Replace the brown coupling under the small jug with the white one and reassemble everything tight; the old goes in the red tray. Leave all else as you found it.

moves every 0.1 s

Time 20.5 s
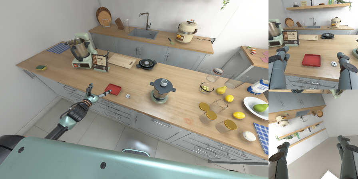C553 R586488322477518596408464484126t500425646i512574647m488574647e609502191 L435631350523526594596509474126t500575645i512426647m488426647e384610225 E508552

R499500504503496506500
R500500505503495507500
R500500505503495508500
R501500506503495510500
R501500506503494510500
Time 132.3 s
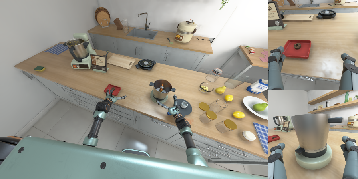C553 R567668350467497594594500533126t500415640i512583641m488582642e571632228 L457666363518553583596510472126t500584640i512417641m488417641e435633236 E508552

Rt500501501
R500499499
hold
hold
hold
R500499499
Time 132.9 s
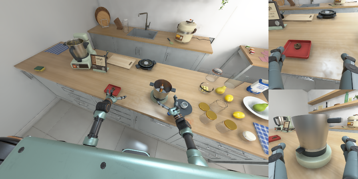C553 R568668350467497594594500533126t500416641i512583641m488583642e571632226 L458666363518553583596510472126t500584640i512417641m488417641e435633235 E508552

R501500499
hold
hold
hold
R500500495494499493500t500509505i500492505m500492505
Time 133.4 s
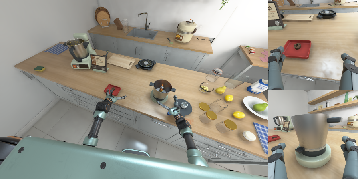C553 R568669350466498594594499534126t500416641i512583641m488583642e572632226 L458666363518553583596510472126t500584640i512417641m488417641e435633235 E508552

R501501491489499485500t500512505i500489505m500488505
R502501489487499482500t500512504i500489504m500488504
R502501490488498483500t500509502i500489502m500488502
R503501491488497484500t500504501i500488501m500487501
R502502492489497485500t500501500i500487500m500487500
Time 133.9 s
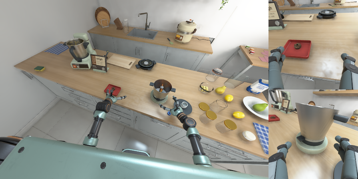C553 R569670345467530590589479540117t500431646i512565647m488564647e575631218 L458666363518553583596510472126t500584640i512417641m488417641e435633236 E508552

R502502492488496485500t500502500i500488500m500488500
R502502491487495484500t500509500i500488500m500489500
R503502490485494482500t500510500i500488500m500488500
R503503489483492480500t500510499i500488500m500488500
R503503488481490478500t500509499i500488500m500488500
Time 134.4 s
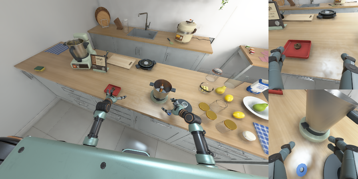C553 R571673340473562574574464557088t500441646i512547646m488546647e577631217 L458666363518553583596510472126t500584640i512417641m488417641e435633236 E508552

R504504487479488478500t500509499i500488500m500488500
R504504488479487479500t500509500i500488500m500488500
R503504488478486481500t500510500i500490500m500495500
R503504487477484482500t500511500i500495500m500495500
R503504487477483484500t500511500i500496500m500496500
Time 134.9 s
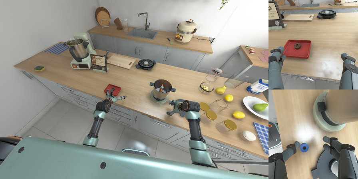C553 R573676333487592537542471586061t500456645i512534647m488535647e572632231 L458666363518553583596510472126t500584640i512417641m488417641e435633235 E508552

R502504487476483485500t500510500
R502505488475482487500t500502500i500497500
R502504488476482489500t500514498i500488498m500488498
R501502492484488493500t500505500i500499500m500499500
R500500496i500502500m500501500
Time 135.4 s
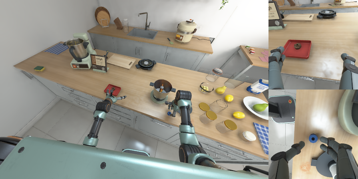C553 R575678327499600501515499599041t500468645i512526646m488526646e564630248 L458666362518553583596510472126t500584640i512417641m488417641e435633235 E508552

Rt500499501
R500499498500500500500
hold
hold
R500500500
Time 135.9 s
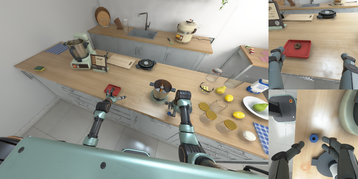C553 R575678327500600500514500599047t500467646i512531646m488531646e563630249 L458666363518553583596510472126t500584640i512417641m488417641e435633235 E508552

hold
R500504499t500505500i500495500m500495500
R501513500
R501521500t500505500
R500523500501501500500t500505500i500496500m500495500
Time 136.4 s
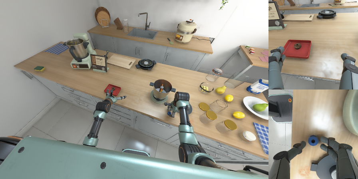C553 R575685327500600500514500599037t500472646i512527646m488526646e564630249 L458666363518553583596510472126t500584640i512417641m488417641e435633235 E508552

R500518499t500505500i500496500m500495500
R500509499t500505500i500496500
R500501499t500505500i500496500m500495500
Rt500505500i500496500m500496500
Rt500505500i500496500m500495500
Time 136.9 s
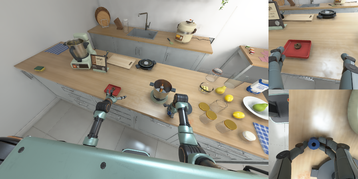C553 R575689327500600500515500599026t500477646i512521646m488521647e564630248 L458666363518553583596510472126t500584640i512417641m488417641e435633235 E508552

Rt500501500i500496500m500501500
Ri500496501m500501500
Rt500502499i500501500m500499500
Rt500515495i500491497m500489497
R500496499t500529487i500481492m500478492
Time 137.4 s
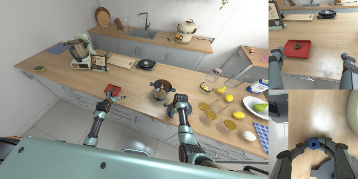C553 R575689327500600500515500599023t500480645i512519646m488520647e564630248 L458666363518553583596510472126t500584640i512417641m488417641e435633235 E508552

R500487499t500538478i500471486m500470486
R500482499t500532483i500475489m500473488
Rt500525488i500479492m500477491
Ri500480492
R500499499
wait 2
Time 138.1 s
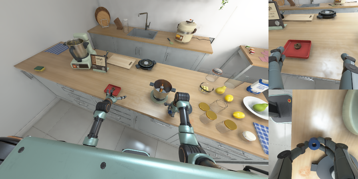C553 R575684327500600500515500599021t500481645i512519646m488520647e564630248 L458666362518553583596510472126t500584640i512417641m488417641e435633235 E508552

R496485504503483500500
R491471509507466501500
R488463511510457500500t500526488i500478491m500475490
R488461511511454499500t500529485i500475489m500472488
R488459512513452497500t500533482i500473487m500470486
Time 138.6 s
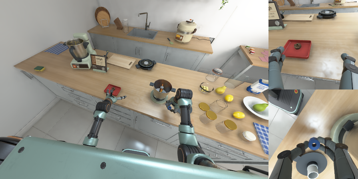C553 R571670332496599512458487590021t500481645i512518646m488520647e562630248 L458666363518553583596510472126t500584640i512417641m488417641e435633235 E508552

R488459513513452496500t500534480i500472486m500469485
R488460513513453494500
R489461514513454492500
R489464516512453489500
R490468520509454488500
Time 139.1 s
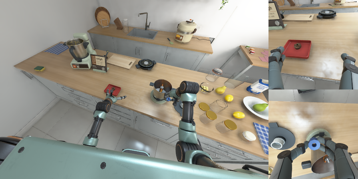C553 R564649341490595530404483522020t500482644i512518646m488520646e560629252 L458666363518553583596510472126t500584640i512417641m488417641e435633235 E508552

R491474525505454486500
R492481530501454485500
R493488535496454485500
R495492538493454485500
R497496535491460488500
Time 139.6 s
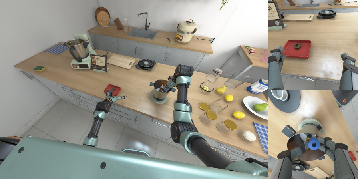C553 R561640357493598520420506441020t500482644i512518646m488520646e556616274 L458666362518553583596510472126t500584640i512417641m488417641e435633235 E508552

R497497532490464491500
R497499528491468492500
R498503523493473494500
R498506518494478496500
R499507509496488499500
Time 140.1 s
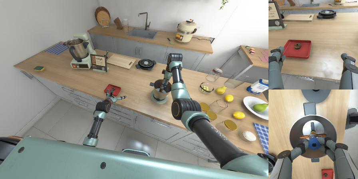C553 R559642372500600501464501407020t500482644i512518646m488520646e556595292 L458666362518553583596510472126t500584640i512417641m488417641e435633234 E508552

R500506502
R501505498t500530484i500474488m500471486
R500504497t500525488i500479491m500475489
Rt500524490i500480492m500476490
R500500498
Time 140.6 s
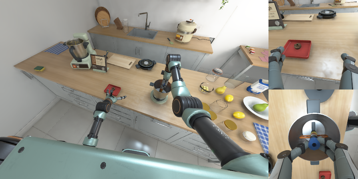C553 R559644373499600500467500406021t500481645i512518646m488520646e556594293 L458666362518553583596510472126t500584640i512417641m488417641e435633235 E508552

Rt500524489
hold
hold
R500502498501500499500
R500505497
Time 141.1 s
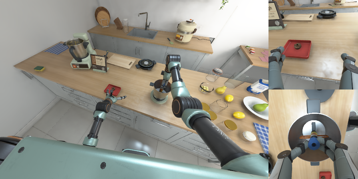C553 R559645372500600500467500406021t500481645i512518646m488519646e556595293 L458666362518553583596510472126t500584640i512417641m488417641e435633235 E508552

R500507497
R501507498500501500500
R501508499
R500507499
hold
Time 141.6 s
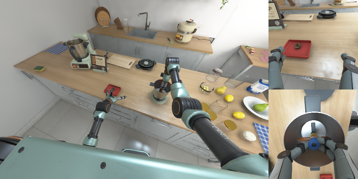C553 R559649372500600500466500406021t500481645i512518646m488519646e556595292 L458666362518553583596510472126t500584640i512417641m488417641e435633235 E508552

hold
hold
R501500499500523500500
R501500498500546500500
R501500498500557500500t500528486i500478490m500474488
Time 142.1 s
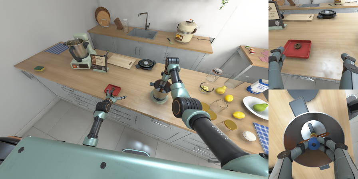C553 R560650372500600500430500429021t500481645i512518646m488519646e556595293 L458666362518553583596510472126t500584640i512417641m488417641e435633235 E508552

R501500498500557499500
R501500498500557499500
R501500498500558500500t500532483i500475489m500471487
R501500498500557500500t500535480i500473487m500469485
R501500498500557500500
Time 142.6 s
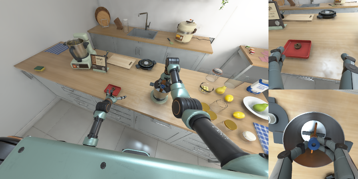C553 R560650372500600499403500526020t500481645i512517645m488519646e556595293 L458666362519553583596510472126t500584640i512417641m488417641e435633235 E508552

R500500498500557500500
R500500498500558500500
R500500498500559500500
R500500498500557500500
R500500498500558500500
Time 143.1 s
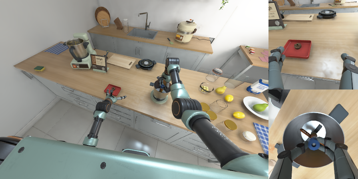C553 R559650372500600500474500597020t500481645i512517645m488519646e556596292 L458666362519553583596510472126t500584640i512417641m488417641e436633235 E508552

R500499498499558500500
R500499498499558500500
R500500498500558500500
R500500498500557500500
R500500499500558500500
